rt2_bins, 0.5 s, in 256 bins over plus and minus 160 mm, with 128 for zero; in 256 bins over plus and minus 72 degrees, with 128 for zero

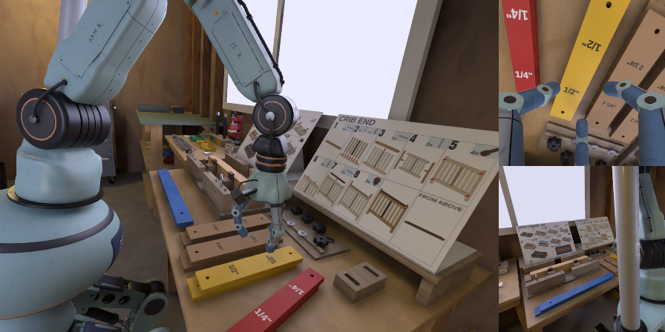R 322 -256 67, 0 1 -100, 12 99 1, 64, tips 0 -40 147, 34 20 147, -34 20 147. Base. Camera 88 -610 340, 45 85 -28, 89 -45 8

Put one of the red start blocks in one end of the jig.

0 113 62 108 128 128 161 140 128 128 128 128 128 128 128 128 128 128 128 128
